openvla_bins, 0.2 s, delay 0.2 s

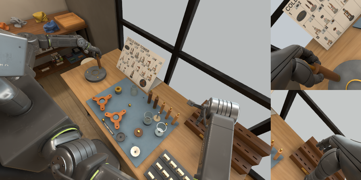R 291 107 545, -3 62 78, 66 -58 49, 81, tips 13 -10 103, 18 89 104, 3 90 105, -11 90 102, -24 88 86. L -320 -272 1059, -6 62 78, -83 41 -39, 18, tips 12 -25 104, 20 -56 105, 5 -56 105, -8 -33 49, -17 -33 45. Base. Camera 820, 3 -62 -78

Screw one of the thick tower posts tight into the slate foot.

128 128 128 128 128 128 255 128 128 128 128 128 128 128 128 128 128 128 128 128 128 128 128 128 128 126 163 170 11 128 128 128 128 128 128 128 128 128 128 128 128 128 128 128 128 128 128
